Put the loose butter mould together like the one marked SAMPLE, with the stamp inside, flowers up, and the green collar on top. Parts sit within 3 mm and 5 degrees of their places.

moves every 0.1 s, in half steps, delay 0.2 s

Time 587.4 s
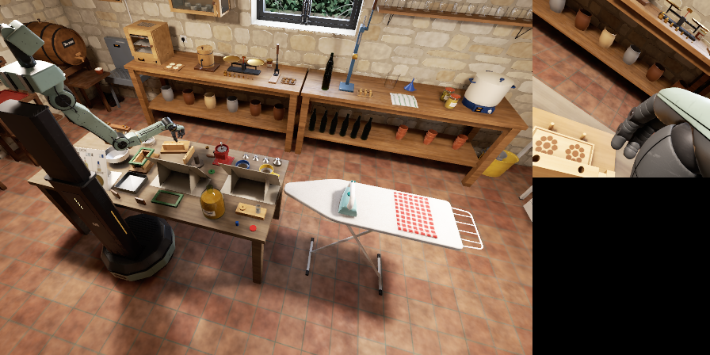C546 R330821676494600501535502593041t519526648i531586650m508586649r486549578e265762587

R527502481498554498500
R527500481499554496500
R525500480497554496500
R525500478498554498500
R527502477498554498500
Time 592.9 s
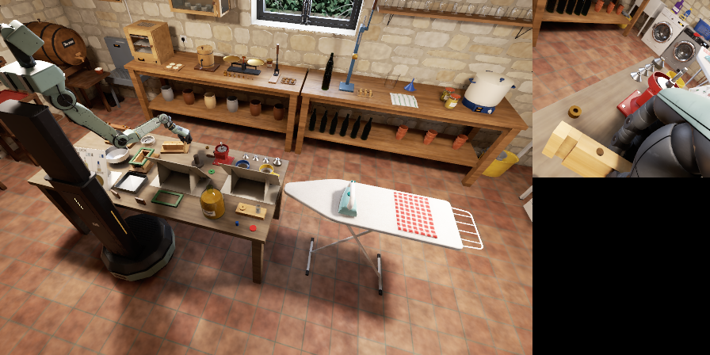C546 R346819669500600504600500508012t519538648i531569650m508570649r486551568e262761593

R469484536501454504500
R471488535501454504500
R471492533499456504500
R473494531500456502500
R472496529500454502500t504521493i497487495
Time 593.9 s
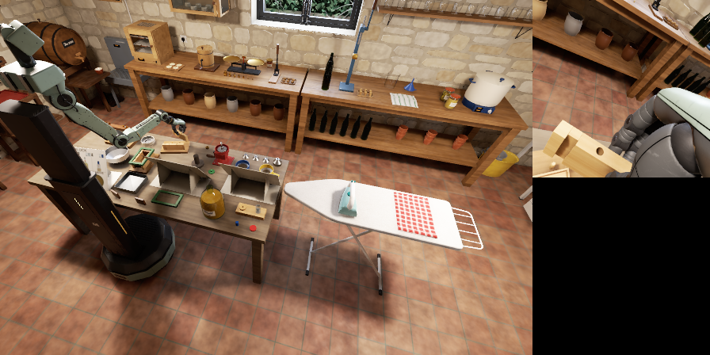C546 R330814687496600500558502581012t520538648i531569650m508570649r486551568e264761593

R462506529506456499500
R458508529506456499500
R454518530502456500500
R452528528500458502500
R459546523498468502500
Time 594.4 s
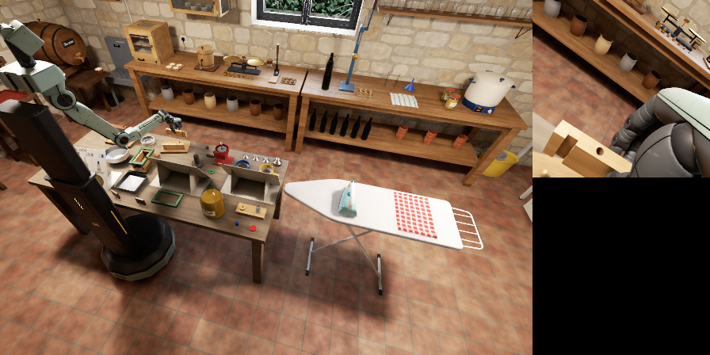C546 R319816695497600502518498598012t520538648i531569650m508570649r486551568e266759597

R472560515498478502500
R485558507
R496548501500498500500
R500534498
R500522498
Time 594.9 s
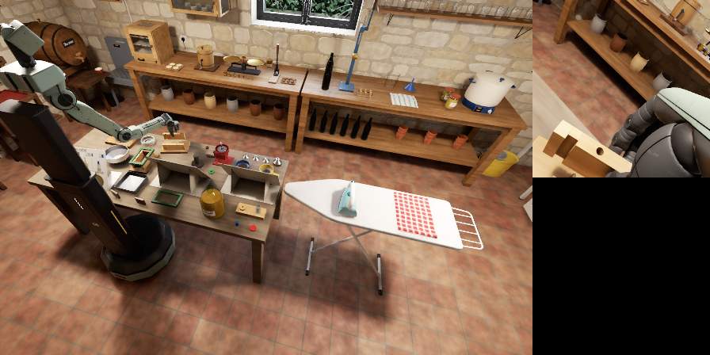C546 R312830699496600500500500600012t520538648i531569650m508570649r486551568e268755602

R500510498
hold
R500500500
hold
hold
R500504500
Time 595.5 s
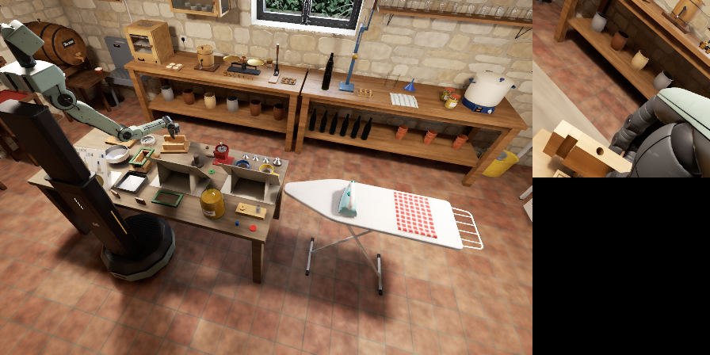C546 R312833699496600500500500600012t520538648i531569650m508570649r486551568e269755602

R500508500498498500500
R500508500
R500508502
R500510500
R500510500
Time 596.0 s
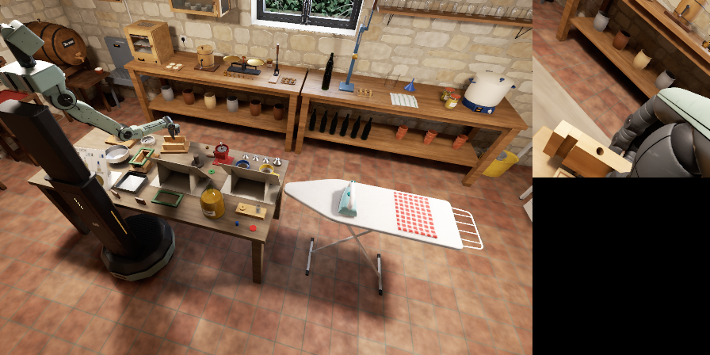C546 R312836699496600499499501600012t520538648i531569650m508570649r486551568e270754604

R500512500
R500510500
R500510500
R500508500t504521493i497486494m500491496
R500508500
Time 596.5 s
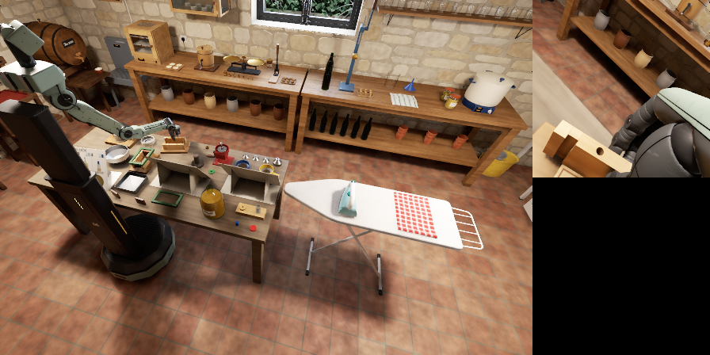C546 R312839699496600499499501600012t520538648i531569650m508570649r486551568e271753605

R500510500
R500508500
hold
hold
R500504500t502512497i499492497m499495498
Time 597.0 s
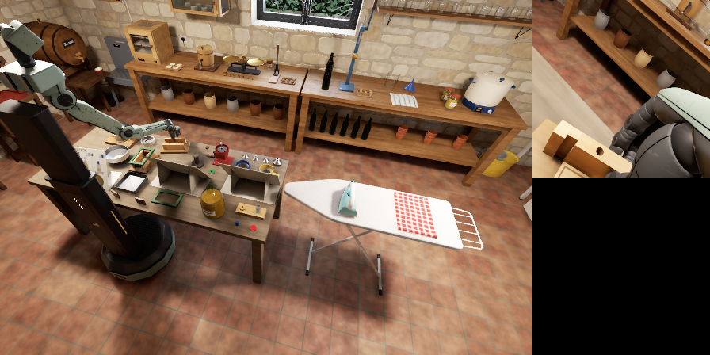C546 R312841699496600499499501600013t520537648i531569650m508570649r486551568e271753606

R500506500t500501500i500499500m500499500
R500504500t500499500i500501500m500501500
R500498498
R500480498i500501500m500501500
R500456498t500500499i500501500m500501500
R501436492500506500500t500496500i500505500m500505500
R503428481498512502500t500492500i500511500m500510500r500498505
R507434466496522503500t500492500i500512500m500511500r500497508
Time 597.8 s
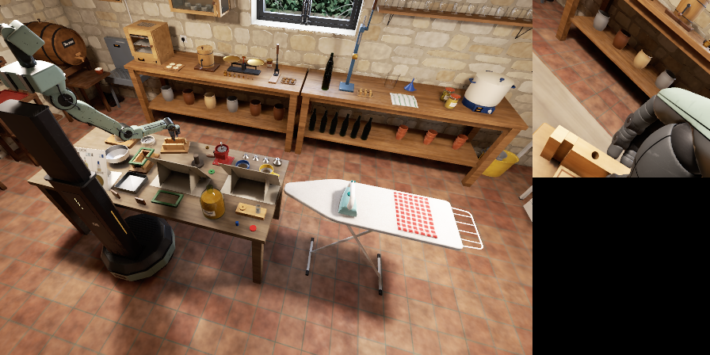C546 R313832698496600500501500600019t520535648i531572650m508573649r486551568e268756602

R512446449494532503500t500496500r500497508
R511454435492538503500r500499506
R511452423492546503500t500501500r500500504
R514450414492550503500
R515450406492554503500
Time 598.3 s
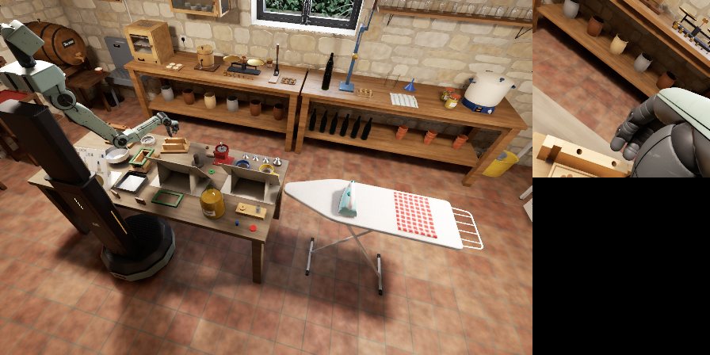C546 R315817686494600498528504596037t519528648i531583650m508584649r486548577e259763588

R512450403492556501500r500500501
R511450399494556501500
R511450397496554501500
R509452395496554503500
R508454393496556503500
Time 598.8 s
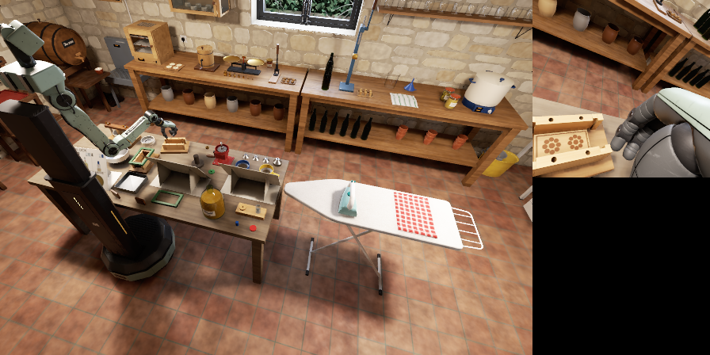C546 R318803659491600498572508569036t520528648i531584650m508584649r486548580e249768573

R506454391496556501500
R504454392496554499500
R502454390498554498500
R501456386498554498500
R499460385498554498500
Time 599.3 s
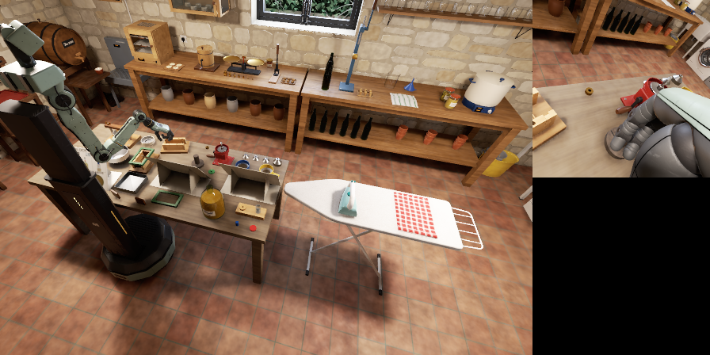C546 R320789630491600503597508524036t520528648i531584650m508584649r486548580e240770563

R495462385498554498500
R493466386498554498500
R489474384498556500500
R481484386498556502500
R475496387496556503500
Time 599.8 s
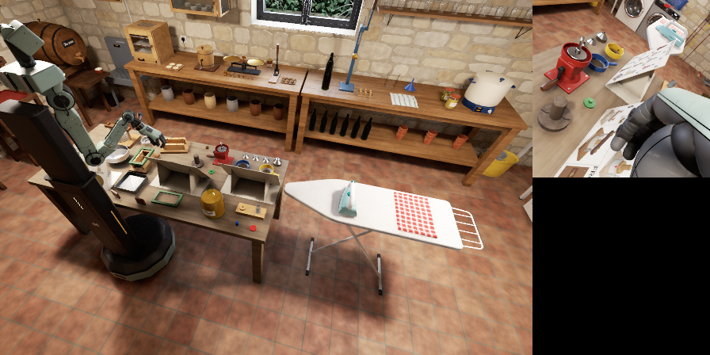C546 R319779598496600508596506472036t520528648i531584650m508584649r486548580e232770557

R468516392499556506500
R457534400502556510500
R444550410504554511500
R434558422508552513500
R426562433509552515500
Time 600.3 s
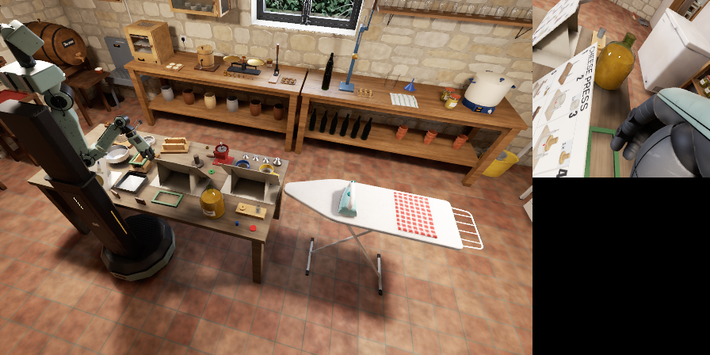C546 R309782569496599513568513428036t520528648i531584650m508584649r486548580e218768554

R417564443509554515500
R409562454509554515500
R405562465505552515500
R400560474501550516500
R397558479501550516500
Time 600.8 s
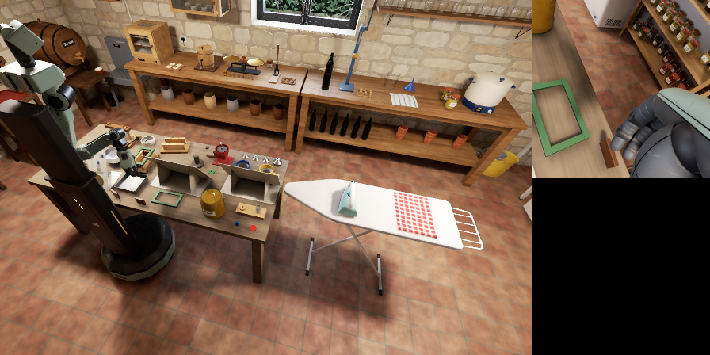C546 R287799554493596526522527406036t520528648i531584650m508584649r486548580e197762555

R398558485498550514500
R397558491494550515500
R396558495495548517500
R400560497495546517500
R415558498494540515500
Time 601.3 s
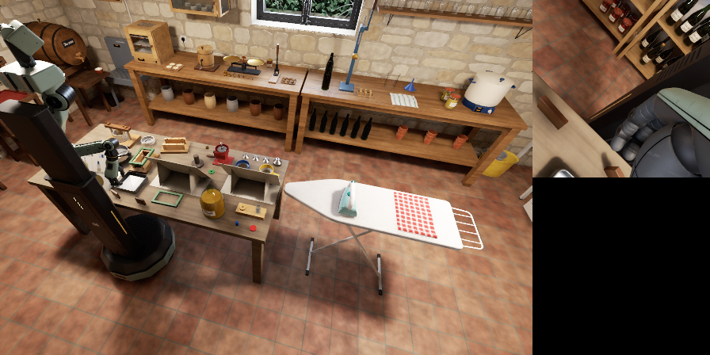C546 R258815550493596528472526408036t520528648i531584650m508584649r486548580e179752556

R435554501494530511500
R462552502497518507500
R486548500499506504500
R498536498
R500524500500500500500
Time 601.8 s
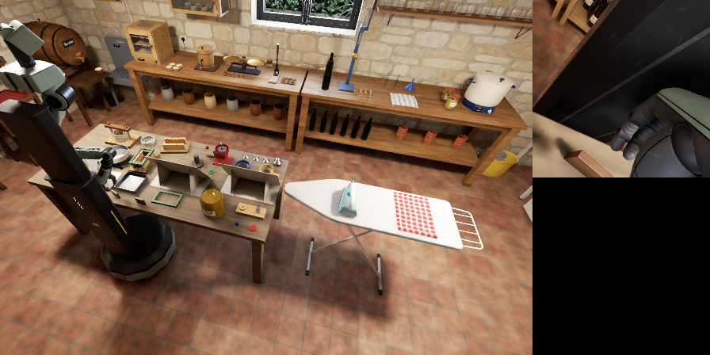C546 R240833550492596527444518419036t520528648i531584650m508584649r486548580e175749556

hold
R500502500
hold
hold
R500512500t500501500i500498500m500499500
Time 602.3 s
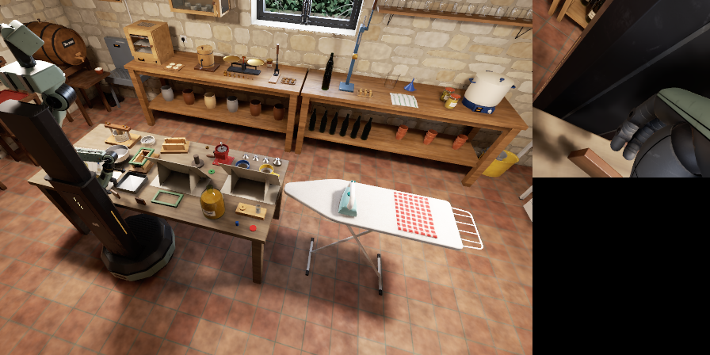C546 R240836550492596527444518419036t520528648i531584650m508584649r486548580e176750557

R500526500t500504500i500495500m500496500
R500534500i500495500m500496500
R500536500t500504500i500495500m500496500
R500532500t500503500i500495500m500496500
R500524500t500503500i500495500m500496500
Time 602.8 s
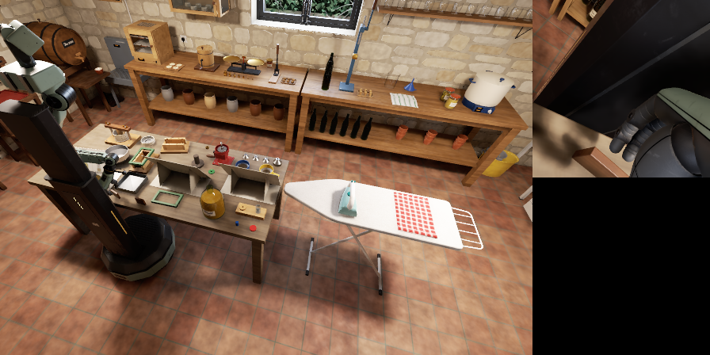C546 R240842550492596527444518419028t520532648i531579650m508580649r486548580e178751557

R500516500t500503500i500495500m500496500
R500510500t500503500i500495500m500496500
Rt500503500i500495500m500496500
Rt499504500i500494500m500495500
Ri500494500m500495500
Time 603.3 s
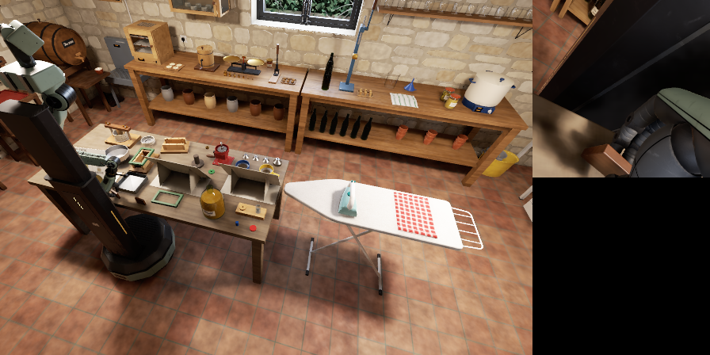C546 R240847550492596527444518419017t520536648i531571650m508574650r486548580e179752557

Rt500504500i500494499m500495500
Rt500499500i500499499m500495500
Rt501504499i499497499m500499499
Rt501511497i499495498m499498498r500501497
R500498500t502517495i498493498m499496497r500500496
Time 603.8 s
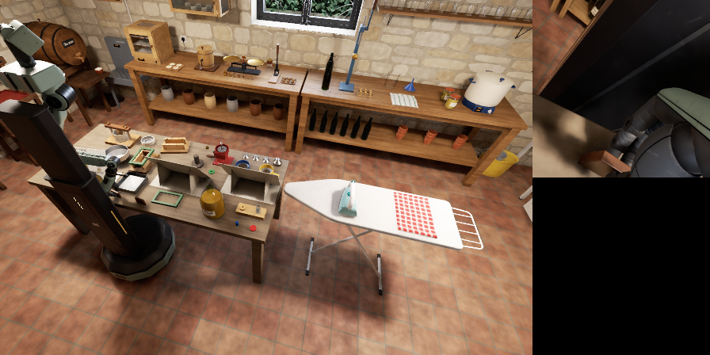C546 R240847550492596527444518419011t519537649i531566650m509568650r486548580e179752557

R500492500i498492497m499494497
R500484500r500500497
R500472500i498491497m500493497r500500497
R500464500t501513496r500500497
R500464500r500501497
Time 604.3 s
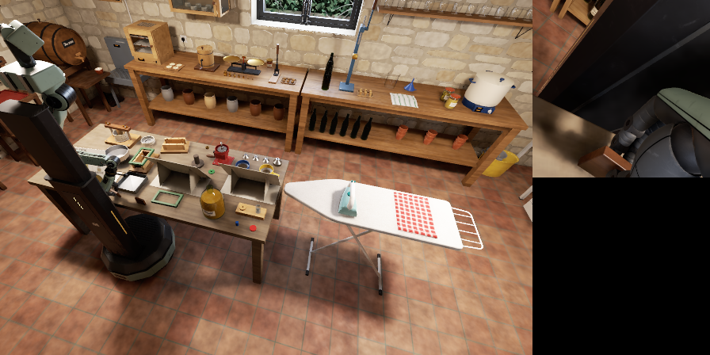C546 R239844550492596527444518419007t519541648i531566650m508568649r486548575e178751557

R500470500r500501497
R500484500
R500496500r500501497
hold
hold
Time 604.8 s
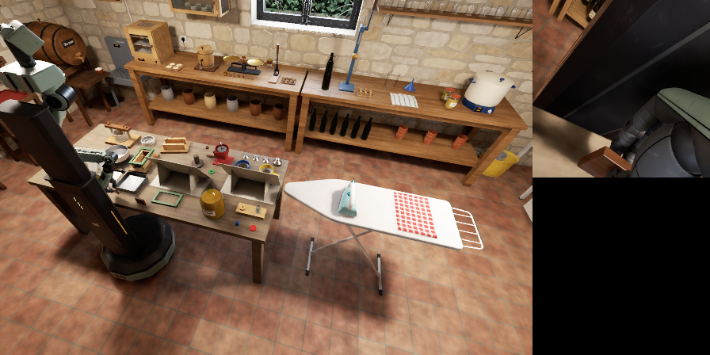C546 R239837550492596527444518419007t519541648i531566650m508568649r486549570e176750557

R510480498500496500500r500502499
R524462496500490498500
R545454492501480496500
R563450491501472496500
R578444493501466494500
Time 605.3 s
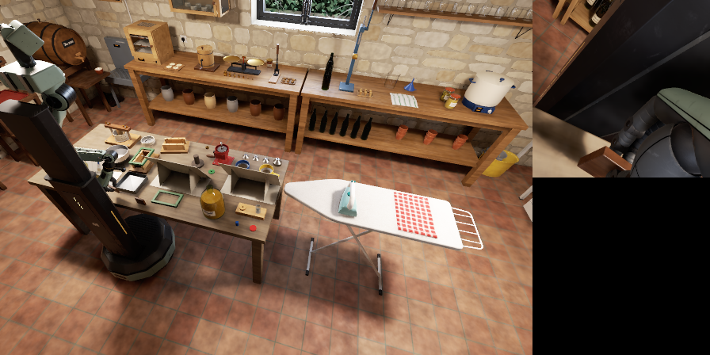C546 R243831549491596526449518416007t519541648i531566650m508568649r486552568e177751557

R586442494503462491500
R588442495500462490500
R587444499498462490500
R587442501498460490500
R588442503498460488500
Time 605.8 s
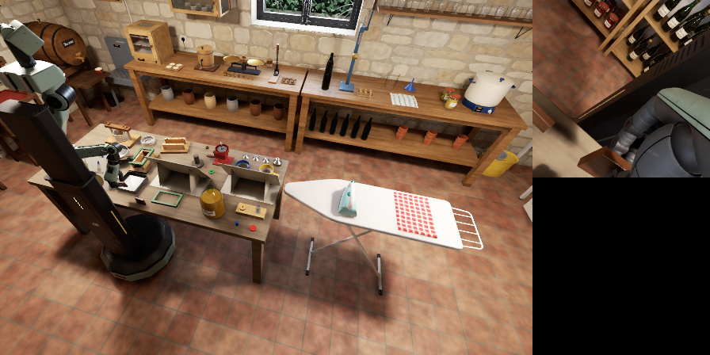C546 R266816547489597524482522404007t519541648i531566650m509568649r486552568e189758556

R585440508496462487500
R581440513494462487500
R578440519490462488500
R573438526487462486500
R566436533485464484500
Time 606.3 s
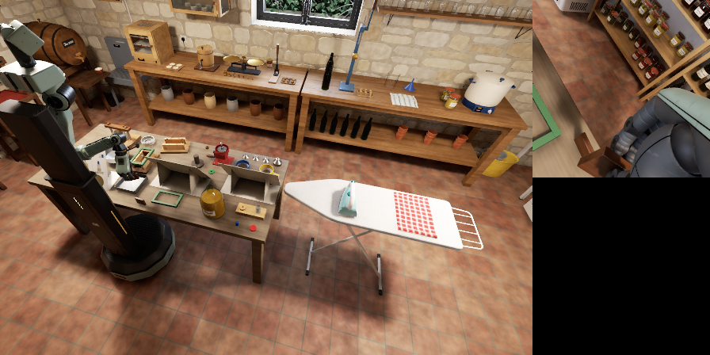C546 R290799549492598516521517404007t519541648i531566650m509568649r486552568e205764554

R562436540483464485500
R555438550483466485500
R550438558483466485500
R544442570485466484500
R538446579489466486500
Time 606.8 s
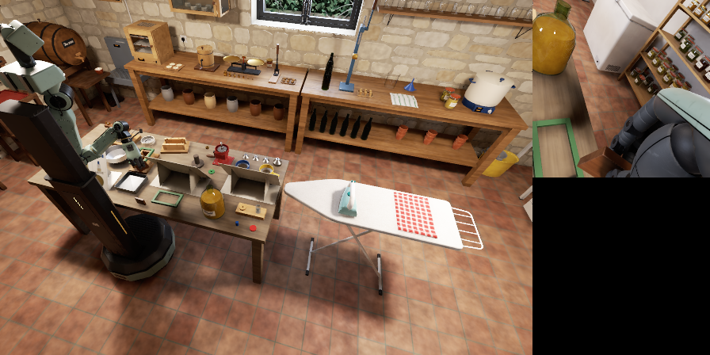C546 R308781559503600499554497416007t519541648i530566650m509568649r486552568e220768552

R530458592492466489500
R524474604495464495500
R515494611498466500500
R507512616501470504500
R502526617501472508500
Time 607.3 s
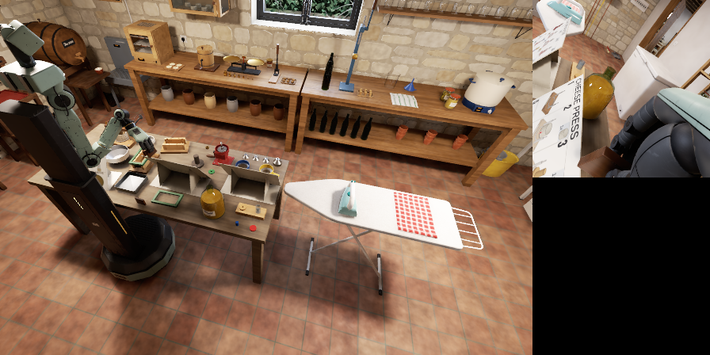C546 R317770587514599492580483442007t519541648i530566650m509568649r486552568e234770557

R496538618502474510500
R489546617502478512500
R485550616500480512500
R481552615498482512500
R477554613496484513500
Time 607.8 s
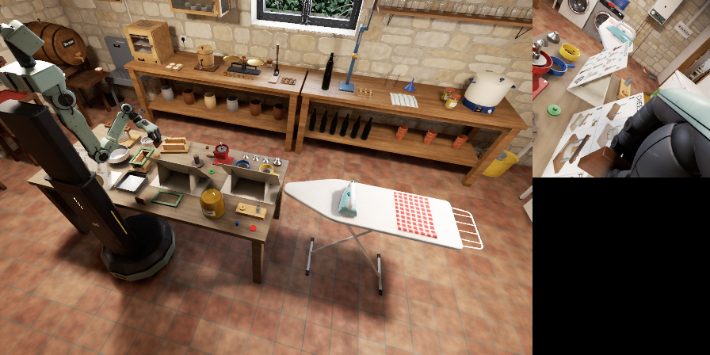C546 R316778617509599493591489460007t519541648i530566650m509568649r486552568e242769569

R476554612496486513500
R474554612498486511500
R472554610497486509500
R472556608497486507500
R471558606497488507500
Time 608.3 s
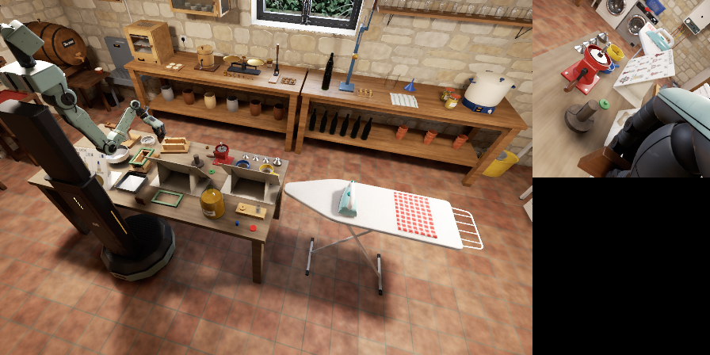C546 R309793648500599488597497475007t519541648i530566650m509568649r486552568e247766587

R469558603497488505500
R470558598498488502500
R473558590500488502500
R476558577500490502500
R478556563502492502500
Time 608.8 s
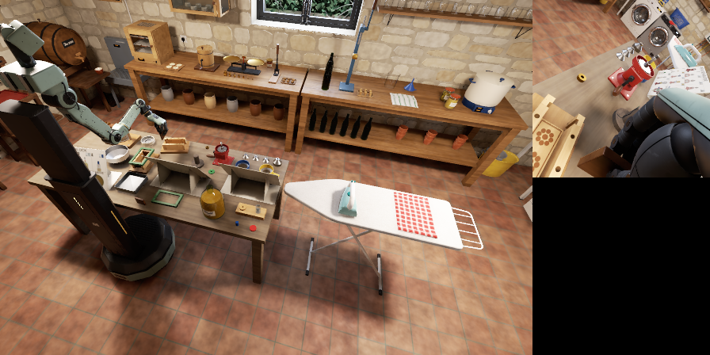C546 R301808677499598482599499487007t519541648i530566650m509568649r486552568e248758606

R488554537502494502500
R496552511
R500542500
R501530496
R502516498
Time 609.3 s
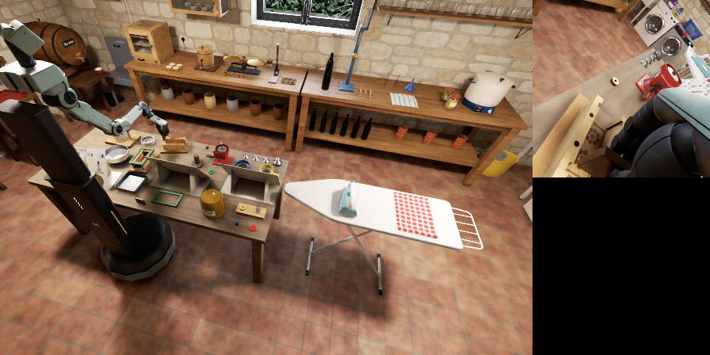C546 R297822689499598481600500493007t519541648i530566650m509568649r486552568e248754614

hold
hold
hold
R500502498502500500500
R501506496502498498500
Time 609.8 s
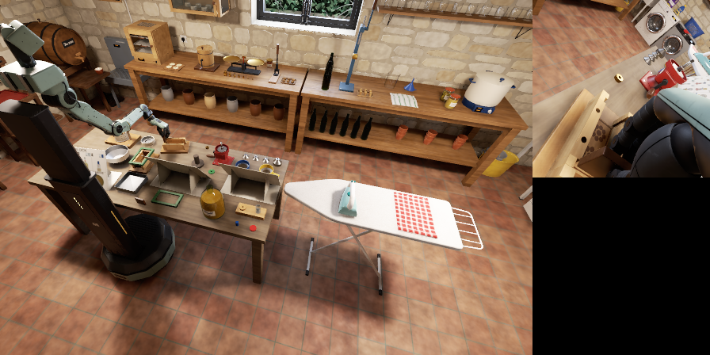C546 R297825688499598482600500493007t519541648i530566650m509568649r486552568e248754614

R501508496
R500510500502498500500
R500510500
R500510498
R500510500
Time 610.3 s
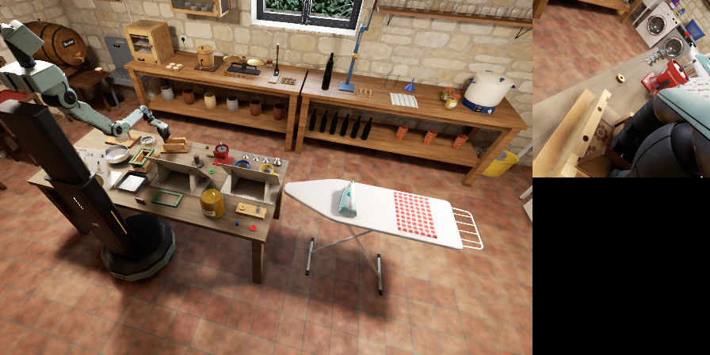C546 R297828688500599484600499494007t519541648i530566650m509568649r486552568e248755612

R500510502
R500510500
R500510500
R500510500
R500510500
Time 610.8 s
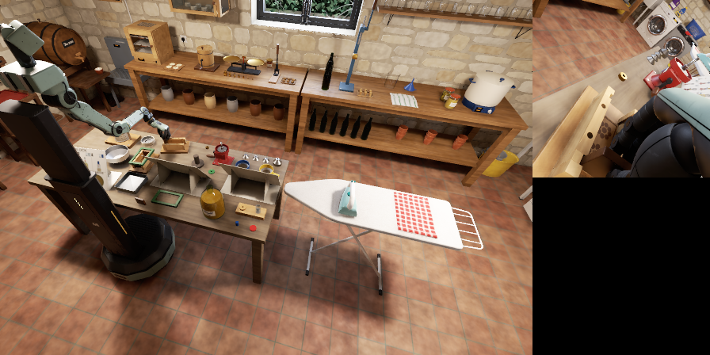C546 R297831688500599484600499494007t519541648i530566650m509568649r486552568e248755613

R500512500
R500510500
R500510500
R500510500
R500510500
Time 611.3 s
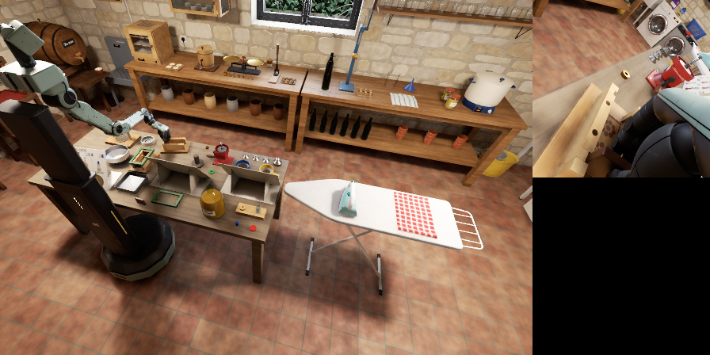C546 R297834688500599484600499494007t519541648i530566650m509568649r486552568e248754614

R500510500
R500510498
R500510500
R500512500
R500510500
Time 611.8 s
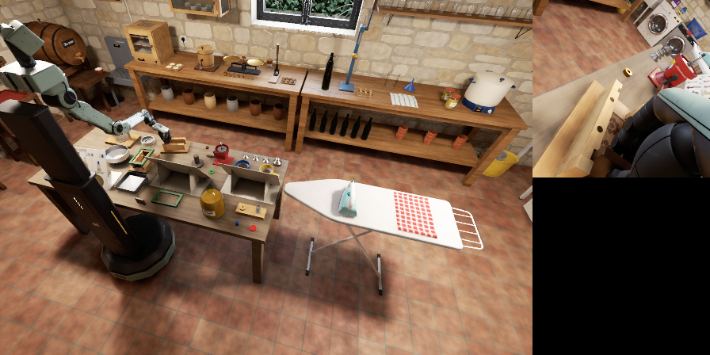C546 R297837688500599484600499494007t519541648i530566650m509568649r486552568e249753615

R500510500
R500510500
R500510500
R500510500
R500510500
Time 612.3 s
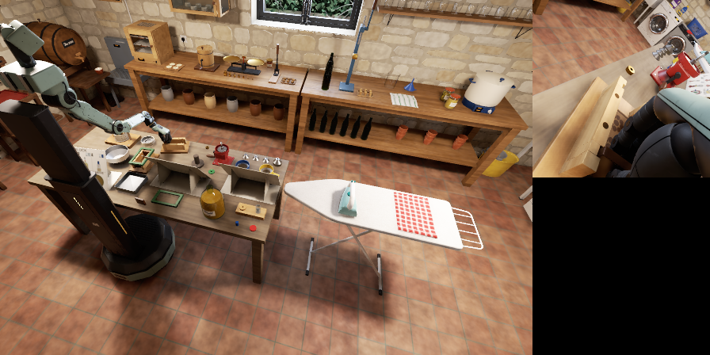C546 R297840688500599484600499494007t519541648i530566650m509568649r486552568e249752616

R500508500
R500506500
hold
hold
Rt501508498i499495498m499496498
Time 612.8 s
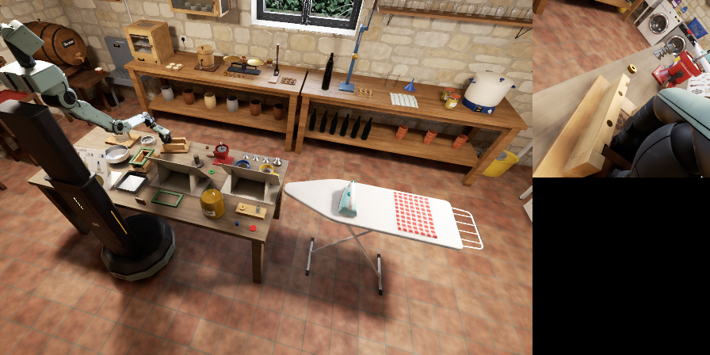C546 R297842688500599484600499494007t519540648i530565650m508568649r486552568e249752617

R500504500t500501500i500499500m500499500
Rt500499500i500501500m500501500
R500498500
R500480498t500500499i500501500m500501500
R500458498t500499500i500501500m500501500
R501438494500502500500t500496500i500504500m500504500
R505424483500504500500t501492500i500510499m500508500r500498505
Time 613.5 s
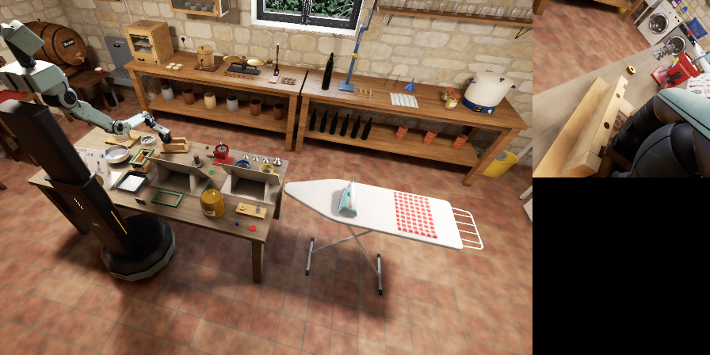C546 R297837688500599484600499494011t518538648i531567651m508570650r486552568e249754615

R513428459500510500500t501490500i500515499m500511500r500499506
R520438438500516500500t501491501i500513500m500510501r500499506
R523444421502520498500t500496500m500506500r500499506
R525444411504522497500t500499500i500502500r500498505
R526444402504524499500t500502500r500498504
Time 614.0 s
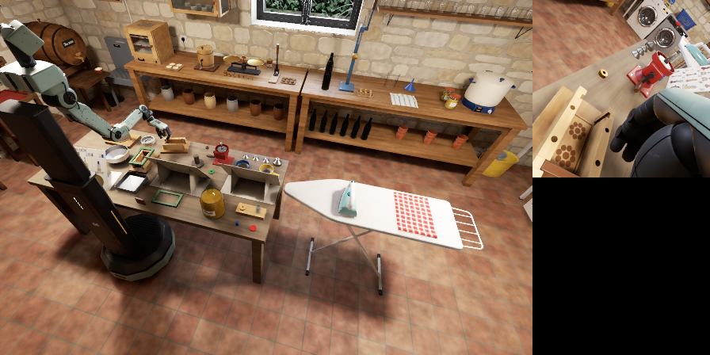C546 R302817673499599487598499481037t519527648i531584650m508583650r486550577e248761601

R529442396506524499500
R528444392506524497500t500501500
R526444390505524495500
R524444390507522495500
R522444389509522492500
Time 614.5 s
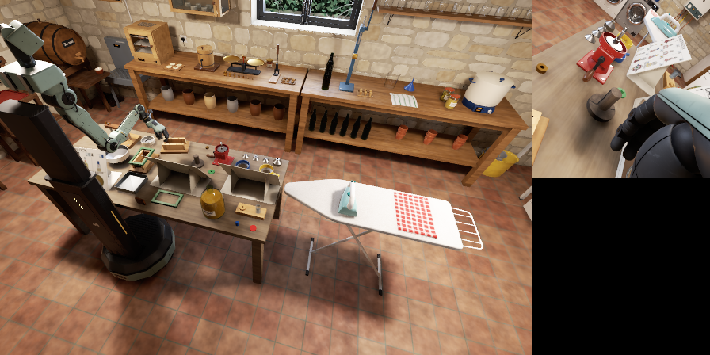C546 R308802647499600494592499462036t519529648i531584650m508583650r486548579e246767582

R519444387509522490500
R519444385509522490500
R517446386511522490500
R513448384510524488500
R507452383508526488500
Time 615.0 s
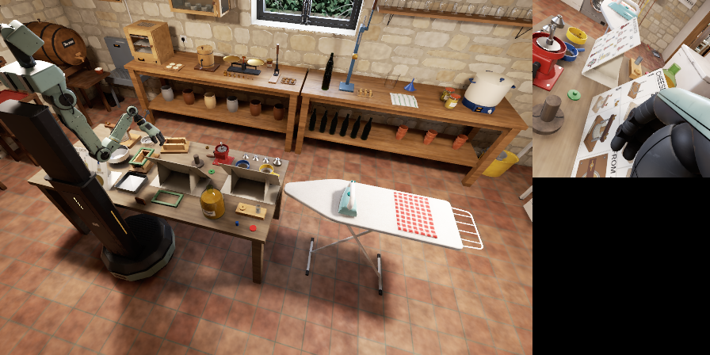C546 R314786616507600506583498444036t519528648i531584650m508583650r486548579e239770564

R502458382509528490500
R498470381507532493500
R492486380506536497500
R486506383504540499500
R482526392503542504500
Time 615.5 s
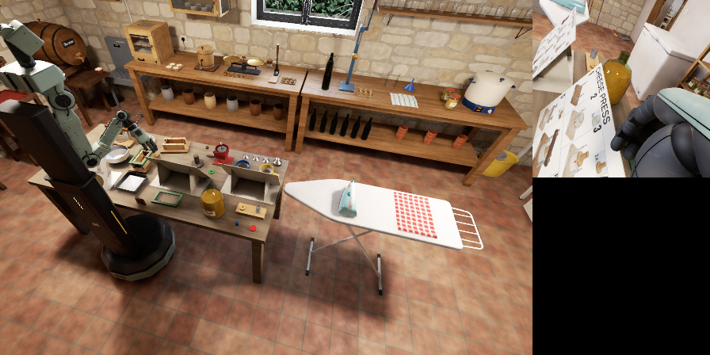C546 R314777584516598512564499423036t519528648i531584650m508583650r486548579e227769552

R477544400499544508500
R474560409498546511500
R470574418496546511500
R465580427496546513500
R462584433496548513500
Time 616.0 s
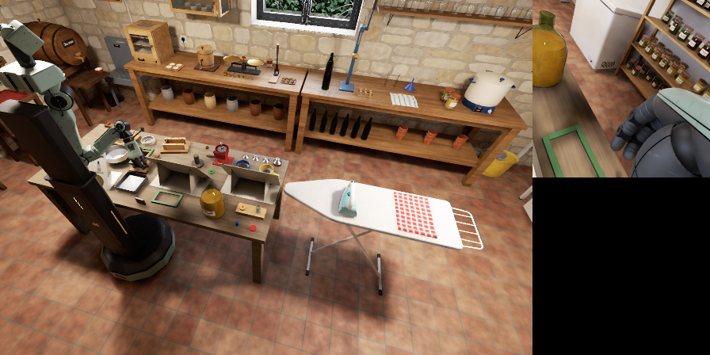C546 R307790557512599508527504404036t519528648i531584650m508583650r486548579e214767551

R459586438496548511500
R455590441496546511500
R454594445494544511500
R456590453495540509500
R463582462497532507500
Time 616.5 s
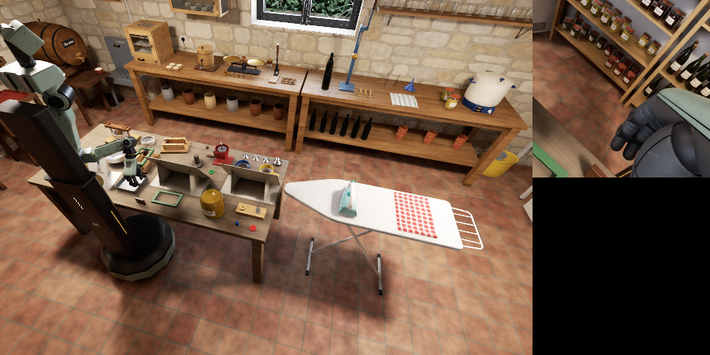C546 R295814540504600502483503401036t519528648i531584650m508583650r486548579e209766556

R475572474497522507500
R488558490496510503500
R498544498498504500500
R500530500
R500518500
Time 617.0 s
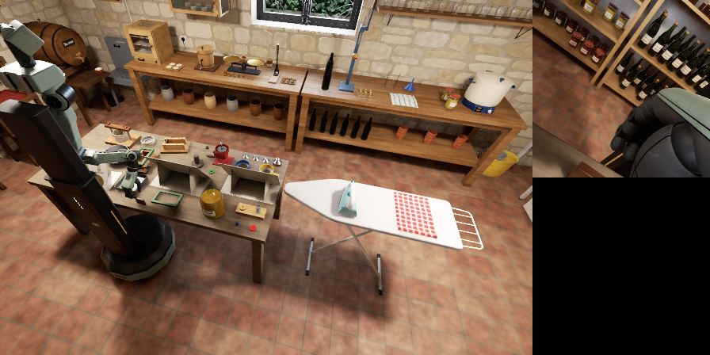C546 R289832534500600500466500406036t519528648i531584650m508583650r486548579e210766558

hold
hold
hold
R500512500t500503500i500497500m500497500
R500526500t500504500i500496500m500496500
R500536500t500504500i500496500m500496500
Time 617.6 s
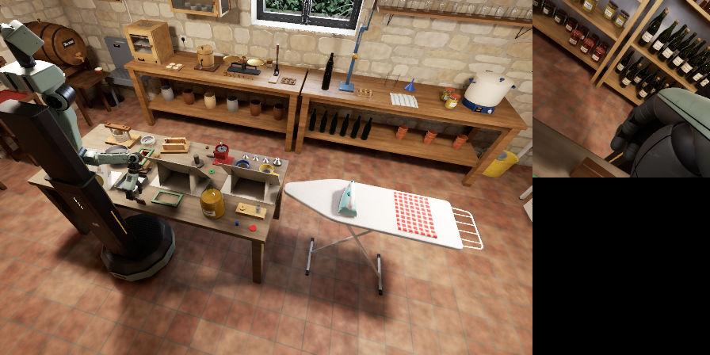C546 R289835534500600500466500406036t519528648i531583650m508583650r486548579e210766558

R498538500t500504500i500496500m500496500
R500532500t500503500i500496500m500496500
R500522500t500503500i500496500m500496500
R500514500t500503500i500496500m500495500
R500508500t500504500i500496500m500495500
